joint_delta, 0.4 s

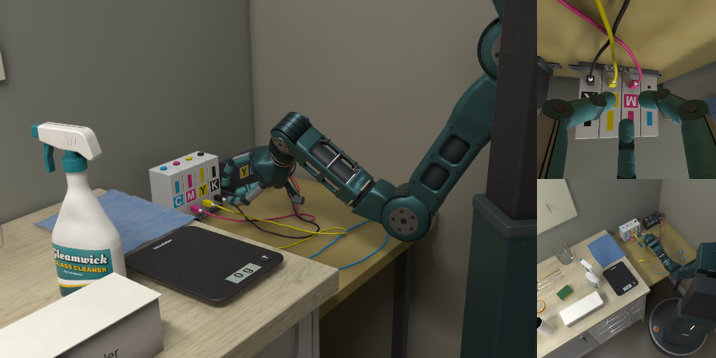R joints -58 21 106 -34 -93 -58, 419 440 91, 40 70 -59, -62 69 39, 29, tips 0 -22 152, 21 12 153, -20 12 153. Torso joints 602. Base. Camera -862 482 607, 93 -9 -36, -11 -99 -3

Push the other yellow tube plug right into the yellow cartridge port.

R592418672711499198499t500500500i499500500m501499500
